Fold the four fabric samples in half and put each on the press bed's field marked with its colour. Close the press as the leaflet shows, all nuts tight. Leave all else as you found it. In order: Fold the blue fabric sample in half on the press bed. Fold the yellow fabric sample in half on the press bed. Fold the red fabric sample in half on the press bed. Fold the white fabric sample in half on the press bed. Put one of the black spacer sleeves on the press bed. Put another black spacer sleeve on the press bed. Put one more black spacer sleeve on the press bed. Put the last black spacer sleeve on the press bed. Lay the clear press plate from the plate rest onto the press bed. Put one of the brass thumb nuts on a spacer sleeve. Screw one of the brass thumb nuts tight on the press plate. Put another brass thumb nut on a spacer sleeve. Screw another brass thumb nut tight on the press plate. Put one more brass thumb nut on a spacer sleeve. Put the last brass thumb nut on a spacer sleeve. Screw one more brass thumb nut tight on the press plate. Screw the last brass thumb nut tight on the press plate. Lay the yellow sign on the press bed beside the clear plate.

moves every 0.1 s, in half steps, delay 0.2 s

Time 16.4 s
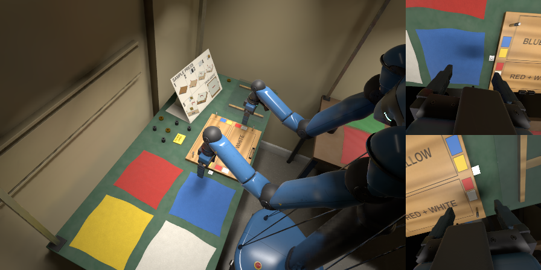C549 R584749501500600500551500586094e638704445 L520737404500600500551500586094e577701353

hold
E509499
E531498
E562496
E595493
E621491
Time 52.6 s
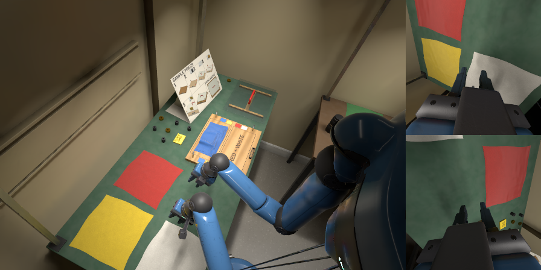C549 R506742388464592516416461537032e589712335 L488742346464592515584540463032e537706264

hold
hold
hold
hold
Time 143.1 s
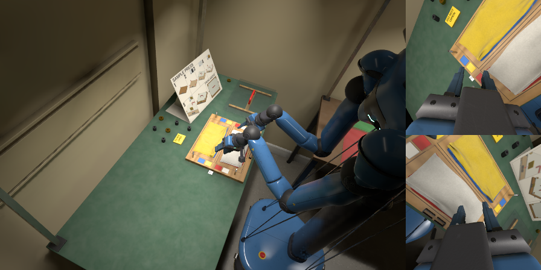C549 R565743468453587517457461581042e661728439 L531743437456586524589539523042e601723364

R442500482482526504500 L417500510517474488500
R443500484480528504500 L418500512517474488500
R443500484480528504500 L418502512518472490500
R442502482480526504500 L418504512518472490500
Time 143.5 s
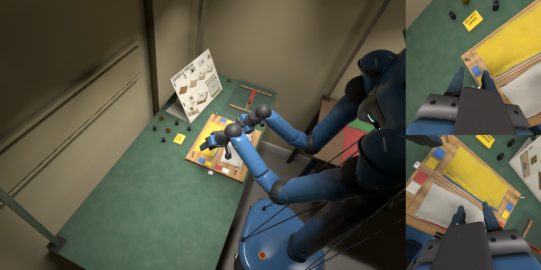C549 R553743465454588514473471592042e649727441 L515743439458587526586529543042e590718370

R442504482480526504500 L418504512517474488500
R443506484480526504500 L418506512517474488500
R444508483480526504500 L420508511518474490500
R450508485484524503500 L429508512514476492500
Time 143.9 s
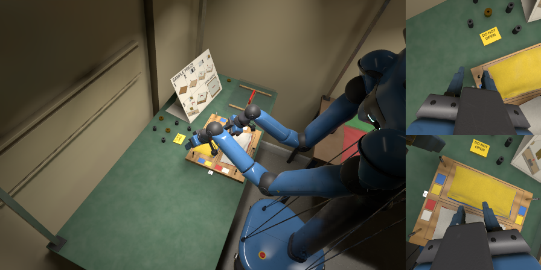C549 R538744461454588510497487599042e638724442 L494745442460587529575513565042e577709375

R458506488486520504500 L441506510512480493500
R467506490488514503500 L455506507509486496500
R479504492492510501500 L471504504507490497500
R489500496 L486502504
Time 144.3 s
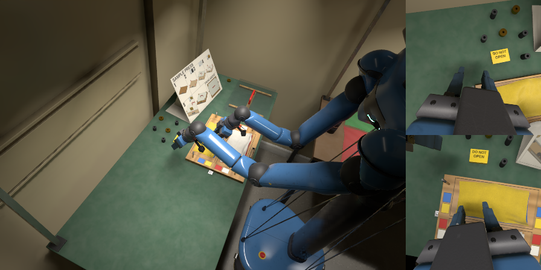C549 R529746458453588507512498599042e630722443 L481747444461587530565502576042e567700378

hold
L503500501500500500500
hold
hold
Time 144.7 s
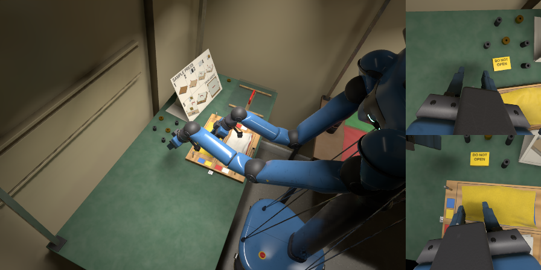C549 R527746457453588507515500599042e629721443 L478747445461587531562500578042e565698379

hold
B501500499
B504501498
B509501495
B514502493
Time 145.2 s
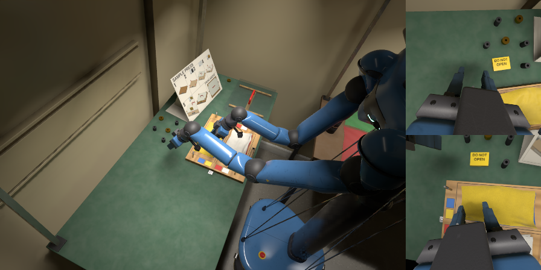C549 R527746458453588507515500599042e629721443 L478747445461587531563500578042e565699379

B519503491
B523503489
B526503487
B528504485
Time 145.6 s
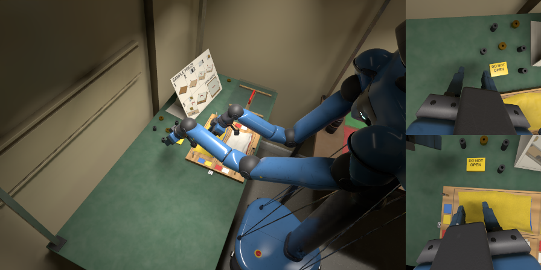C549 R521746464453588508518500598042e623721446 L472747453462587532565500576042e557699384

L500498500 B530504484
B531504484
B532504484
B532505484
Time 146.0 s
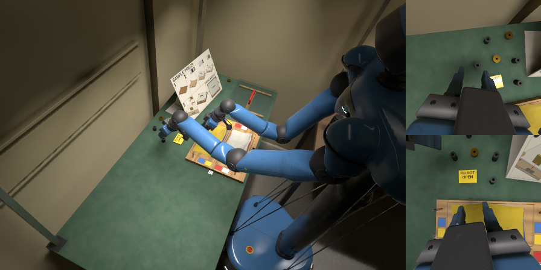C549 R513746474454588510522500597042e613721452 L463747465464587534568500573042e544699393

B531504484
B529504485
B526504486
B523503488
